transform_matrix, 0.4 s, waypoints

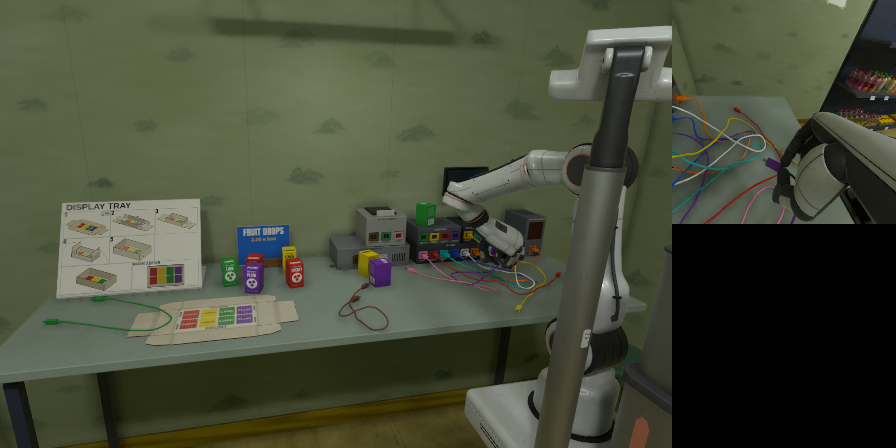R 507 -97 918, 32 -20 -93, -56 -83 -1, 0, tips 23 53 155, 26 78 158, 9 64 89, -14 62 79, -31 59 72. Base. Camera -563 670 1391, 94 -21 -27, -21 -98 1
matrix: 0.767 -0.558 0.317 0.507 -0.520 -0.830 -0.200 -0.097 0.375 -0.011 -0.927 0.918; gripper: 0.000; thumb: 0.023 0.053 0.155; index: 0.026 0.078 0.158; middle: 0.009 0.064 0.089; ring: -0.014 0.062 0.079; little: -0.031 0.059 0.072
base: 0.000 0.000 0.000

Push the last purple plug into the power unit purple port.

matrix: 0.865 -0.329 0.379 0.534 -0.304 -0.944 -0.127 -0.102 0.400 -0.005 -0.916 0.937; thumb: 0.028 0.079 0.140; index: 0.032 0.052 0.140; ring: -0.015 0.062 0.079
